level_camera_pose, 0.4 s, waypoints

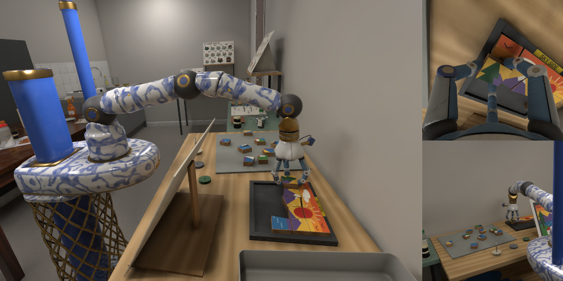R 238 403 655, 7 100 2, -13 2 -99, 46, tips 0 -29 146, 28 15 146, -28 15 147. Base. Camera 448, -2 35 94, 100 6 0
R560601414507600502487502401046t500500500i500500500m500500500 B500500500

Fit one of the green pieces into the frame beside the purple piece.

R560603413521598494487497401032t500502499i490498498m510497497
